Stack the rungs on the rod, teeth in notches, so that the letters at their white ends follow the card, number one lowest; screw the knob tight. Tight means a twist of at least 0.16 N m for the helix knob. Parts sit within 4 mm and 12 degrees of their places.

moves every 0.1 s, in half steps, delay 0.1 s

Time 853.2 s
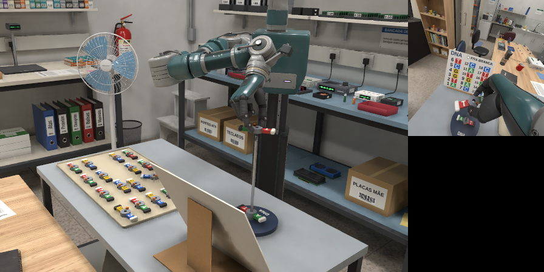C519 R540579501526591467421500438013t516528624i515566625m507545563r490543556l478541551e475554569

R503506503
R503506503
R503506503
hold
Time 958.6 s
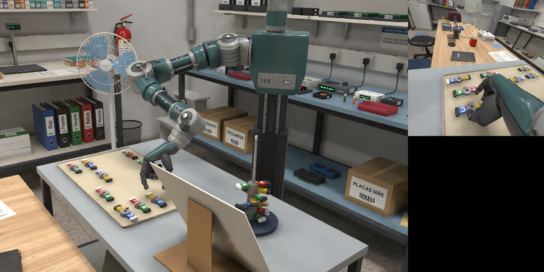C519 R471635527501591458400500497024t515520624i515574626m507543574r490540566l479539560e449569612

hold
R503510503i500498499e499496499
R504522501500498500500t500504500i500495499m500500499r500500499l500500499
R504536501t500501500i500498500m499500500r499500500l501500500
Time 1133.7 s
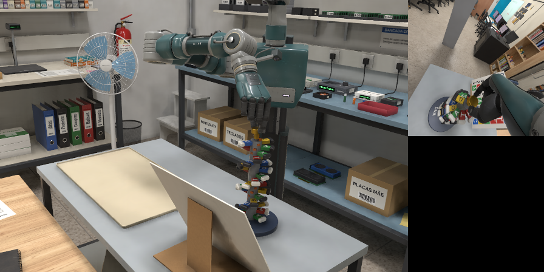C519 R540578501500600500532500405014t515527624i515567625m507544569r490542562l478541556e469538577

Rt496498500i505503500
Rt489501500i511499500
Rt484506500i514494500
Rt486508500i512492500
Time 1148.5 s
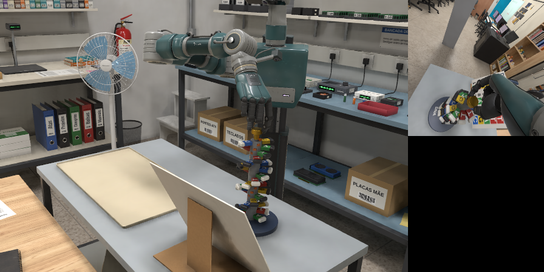C519 R540578501500600500532500405006t502532624i527561625m507544569r490542562l478541556e469538577

Rt513511496i493490496
Rt513513496i495489496
R503500503i496488496
Rt509515495
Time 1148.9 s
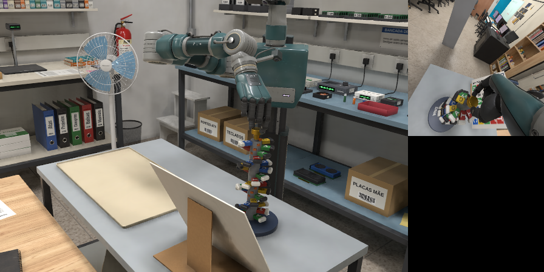C519 R540578500500600500532500405012t511528624i519565625m507544569r490542562l478541556e469538577

Rt503500499i497501500
Rt502497499i499504500
Rt501496500i499505500
Rt497497500i503503500
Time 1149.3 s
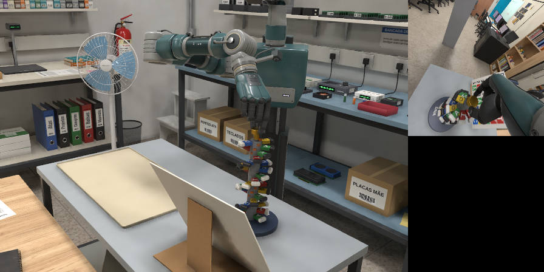C519 R540578501500600500532500405016t515526624i515569625m507544569r490542562l478541556e469538577

Rt490500500i509500500
Rt485505500i514495500
Rt486508500i514492500
Rt494509500i507492499
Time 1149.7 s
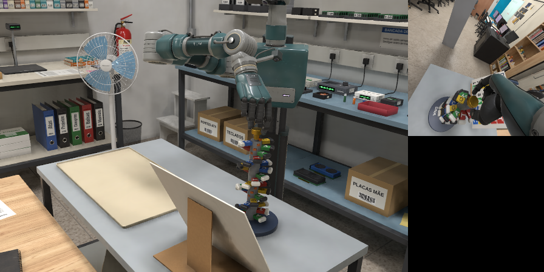C519 R540578501500600500532500405014t502527624i527568625m507544569r490542562l478541556e469538577

Rt503511499i498490498
Rt510513499i493487497
Rt510513498i493488496
Rt512508499i495491497
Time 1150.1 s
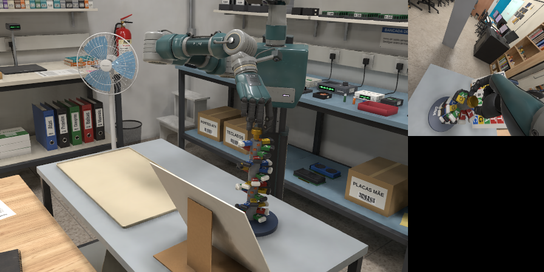C519 R540578501500600500532500405002t500535624i529559625m507544569r490542562l478541556e469538577

Ri494491497
Rt513508498i494491496
Rt513510497i493491496
Rt513511497i493491496
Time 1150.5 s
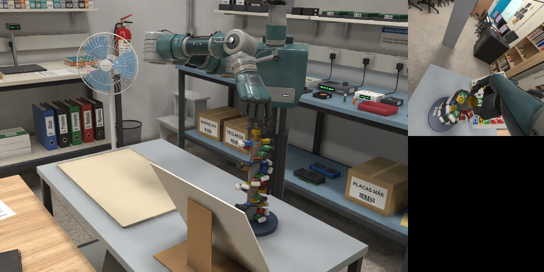C519 R540578500500600500532500405007t503532624i526561625m507544569r490542562l478541556e469538577

Rt513512496i493490496
R503500503t512513496i495488496
Rt511514496i497487496
Rt508515495
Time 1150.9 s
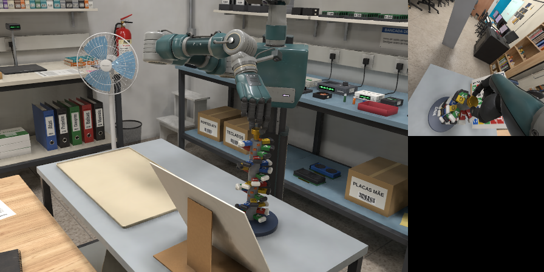C519 R540578500500600500532500405012t512528624i518565625m507544569r490542562l478541556e469538577

Rt502498499i498503499
Rt501495499i499505499
Rt499496500i501505500
Rt493499500i507502500
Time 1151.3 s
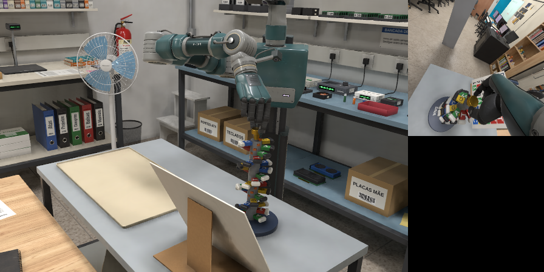C519 R540578501500600500532500405017t515525623i515569624m507544569r490542562l478541556e469538577

Rt487503500i513497500
Rt485507500i514493500
Rt490508500i509492500
Rt499510500i501491499
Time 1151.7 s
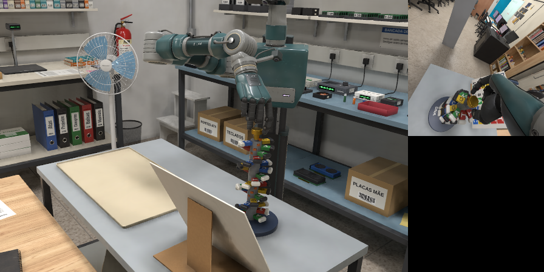C519 R540578501500600500532500405012t500528624i530566625m507544569r490542562l478541556e469538577

Rt507513499i495488497
Rt511513498i493487496
Rt512508499i494491497
hold
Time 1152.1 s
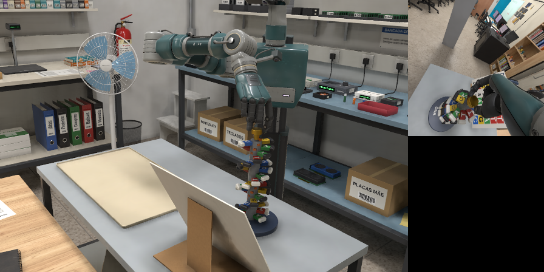C519 R540578501500600500532500405002t500535624i529559624m507544569r490542562l478541556e469538577

Rt512508499i494491497
Rt512510498i493491497
Rt513510497i493491496
Rt513511496i493490496
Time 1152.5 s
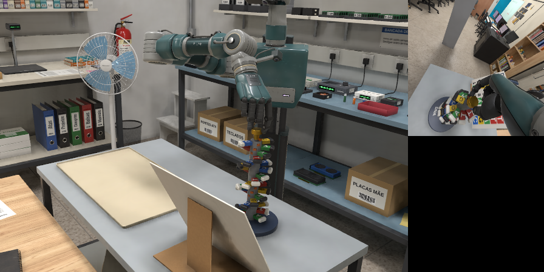C519 R540578501500600500532500405008t504531624i524563625m507544569r490542562l478541556e469538577

Rt513513496
Rt511514495i496488496
Rt509515495
Rt503499499i497502500
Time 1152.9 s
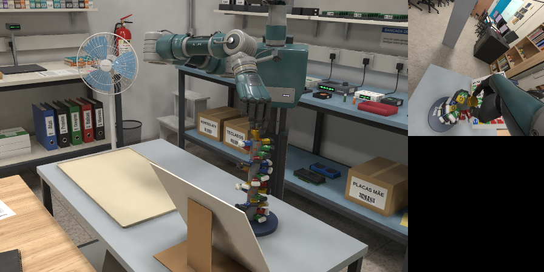C519 R540578500500600500532500405012t513528624i516566625m507544569r490542562l478541556e469538577

Rt501496500i499504500
Rt500496500i500505500
Rt495498500i504502500
Rt489501500i511499500
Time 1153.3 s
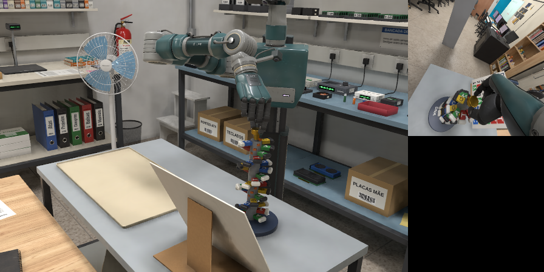C519 R540578501500600500532500405018t514524624i515570625m507544569r490542562l478541556e469538577

Rt485506500i515494500
Rt487508500i513493500
Rt495509499i504492499
Rt505511499i497489498
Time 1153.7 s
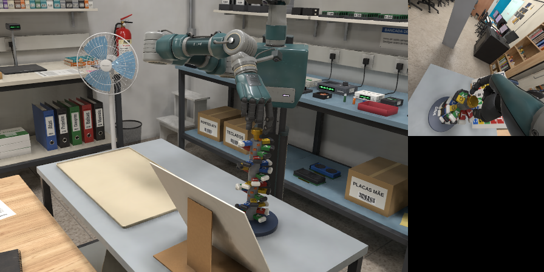C519 R540578501500600500532500405009t498530624i532564625m507544569r490542562l478541556e469538577

Rt510513498i492486496
Rt512509500i494490498
Ri494491497
Rt512508499
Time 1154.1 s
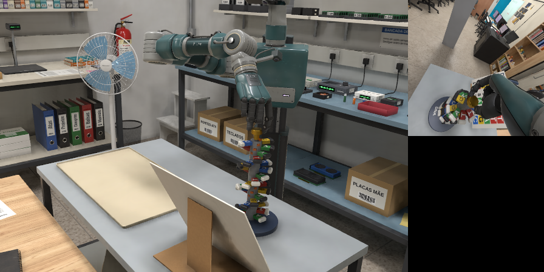C519 R540578501500600500532500405003t501534624i528560625m507544569r490542562l478541556e469538577

Rt512509498i494491496
Rt513510497i493491496
Rt513511496i493490495
Rt513512496i494489496
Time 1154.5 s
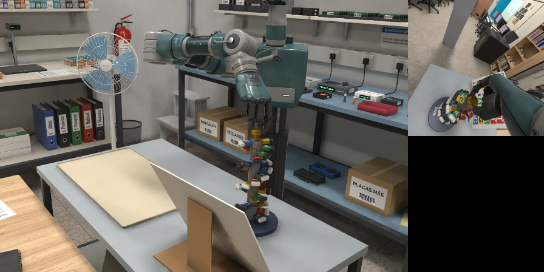C519 R540578501500600500532500405009t505531624i523564625m507544569r490542562l478541556e469538577

Rt512513496i495488496
Rt511514496
Rt504500500i497501500
Rt502497500i499503500
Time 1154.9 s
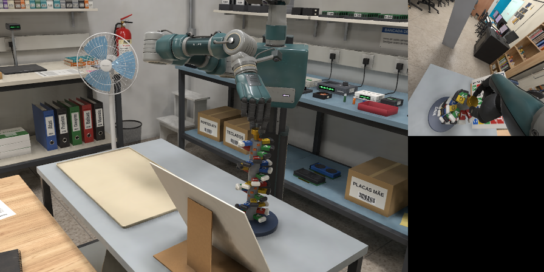C519 R540578500500600500532500405012t514528624i515566625m507544569r490542562l478541556e469538577

Rt501496499i500505499
R504500501t498497499i502503499
Rt491500500i508500500
Rt486504500i513496500
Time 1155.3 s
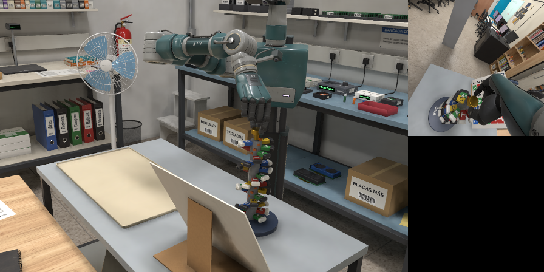C519 R540578501500600500532500405019t513524624i517571625m507544569r490542562l478541556e469538577

Rt485508500i514493500
Rt492508500i508492500
Rt501510499i500490499
Rt509513499i494487497
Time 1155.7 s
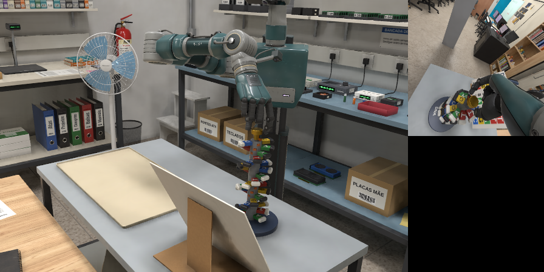C519 R540579501500600500532500405007t498532624i532563625m507544569r490542562l478541556e469538577

Rt511513498i493487496
Rt512508499i494491497
Rt512508499
Rt513508498i494491496
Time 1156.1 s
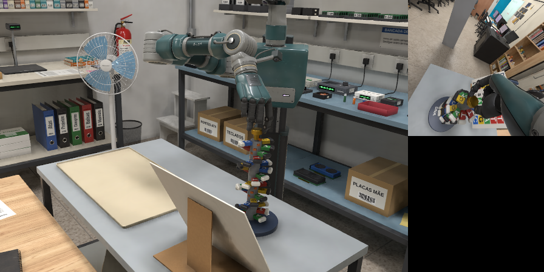C519 R540578501500600500532500405004t501534624i528560625m507544569r490542562l478541556e469538577

R503500503t513510497i494491496
Rt513511497i493491496
Rt513512496i493490496
Rt513513496
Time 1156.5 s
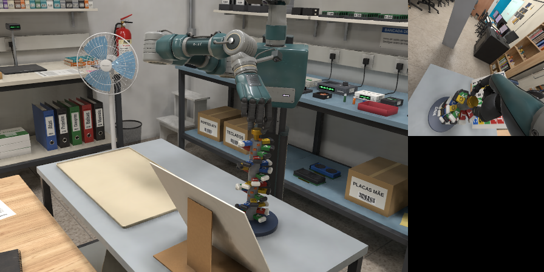C519 R540579501500600500532500405009t506530624i522564625m507544569r490542562l478541556e469538577

Ri496487496
Rt509515495
Rt503499500i498502500
Rt501496500i499505500
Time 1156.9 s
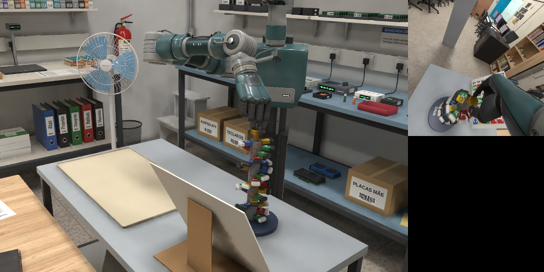C519 R540579501500600500532500405012t514528624i515566625m507544569r490542562l478541556e468538577

Rt500496500i501504500
Rt494498500i505502500
Rt488502500i512498500
Rt485506500i515494500
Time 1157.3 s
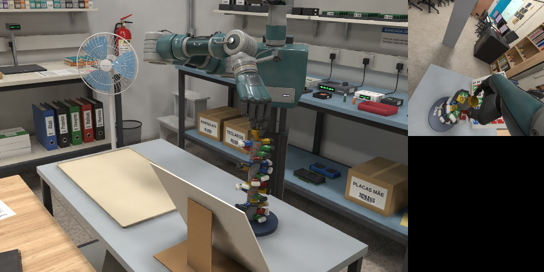C519 R540579501500600500532500405018t511524624i519570625m507544569r490542562l478541556e469538577

Rt489508499i511492499
Rt497509499i503491499
Rt506512499i496489498
Rt510513499i493487497
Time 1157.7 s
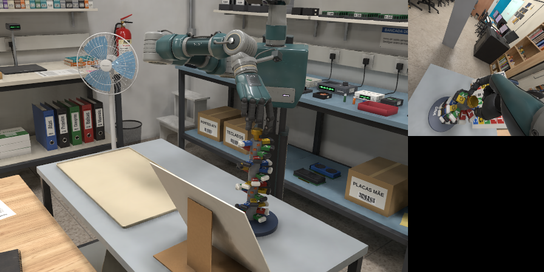C519 R540579501500600500532500405004t499533624i531561625m507544569r490542562l478541556e469538577

Rt512509499i494491497
Ri494491497
Rt512508498i494491496
Rt512509498i494491496
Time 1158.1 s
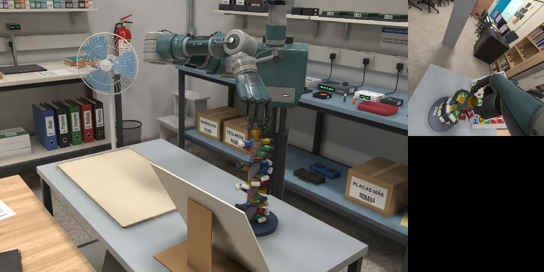C519 R540578501500600500532500405005t502533624i528560625m507544569r490542562l478541556e469538577

Rt512510497i493491496
Rt513512497i493490496
Rt513513496i494489496
Ri495488496
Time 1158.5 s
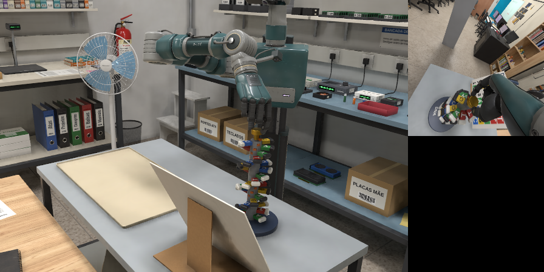C519 R540579501500600500532500405011t508529624i521565625m507544569r490542562l478541556e469538577

Rt509515495
Rt503500499i497501499
Rt501497499i499504500
Rt501496500i500505500
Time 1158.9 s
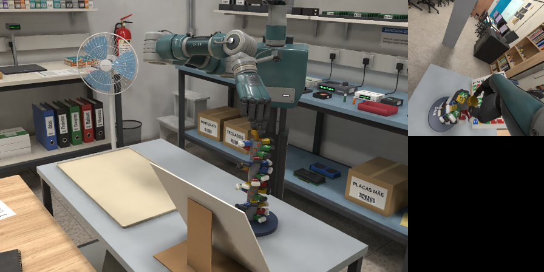C519 R540579501500600500532500405014t514527624i515567625m507544569r490542562l478541556e469538577

Rt497497500i504503500
Rt490500500i509499500
Rt485505500i514495500
Rt486508500i513492500
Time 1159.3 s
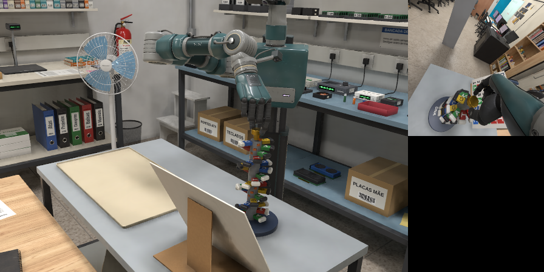C519 R540579501500600500532500405018t508525624i522570625m507544569r490542562l478541556e469538577

Rt494509500i507492500
Rt503511499i499490498
Rt509513499i493487497
Rt511513498i493488496
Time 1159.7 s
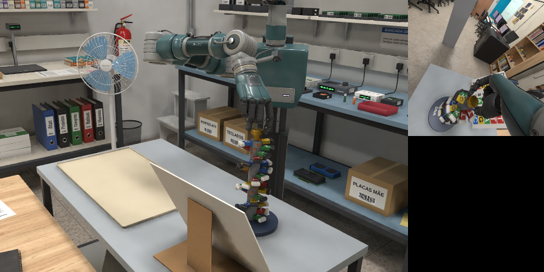C519 R540579501500600500532500405002t499535624i530559624m507544569r490542562l478541556e469538577

Rt512508499i494491497
hold
Rt513508498i494491496
Rt513510497i493491496
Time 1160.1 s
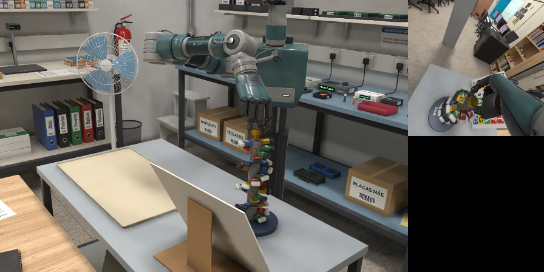C519 R540579501500600500532500405005t502533624i528560625m507544569r490542562l478541556e469538577

Rt513510497i492491496
Rt513512496
Rt514513496i495489496
Ri496488496
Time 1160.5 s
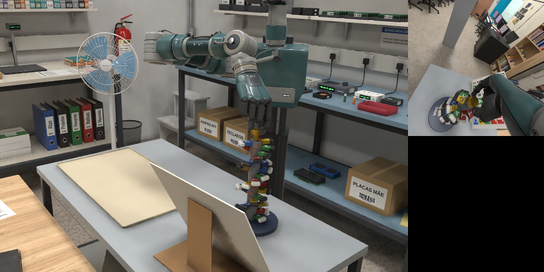C519 R541579501500600500532500405010t505530624i521564625m507544569r490542562l478541556e469538577

hold
Rt508497500i497504500
Rt508495500i498506500
Rt504496500i501505500
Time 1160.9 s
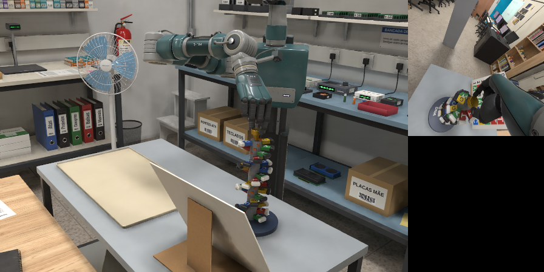C519 R540579500500600500532500405014t512527624i516567625m507544569r490542562l478541556e468538577

Rt494498500i506501500
R504500501t487503500i512497500
Rt485507500i514493500
Rt490509500i510492500
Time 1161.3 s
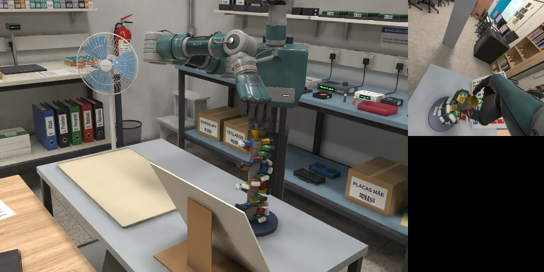C519 R540579501500600500532500405016t504526624i525568625m507544569r490542562l478541556e469538577

Rt499510500i502491499
Rt507512499i495488497
Rt511513498i492487496
Rt512508499i494491497
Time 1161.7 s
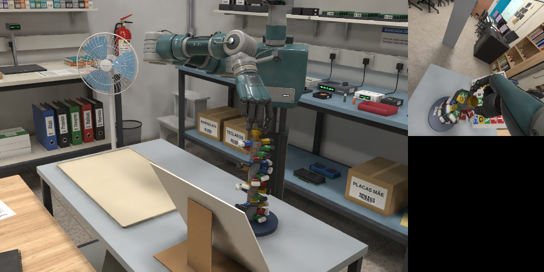C519 R540579501500600500532500405002t500535624i530559625m507544569r490542562l478541556e469538577

Rt512508499i494491497
Rt512508498i494491496
Rt514509498i494491496
Rt515509498i493491496
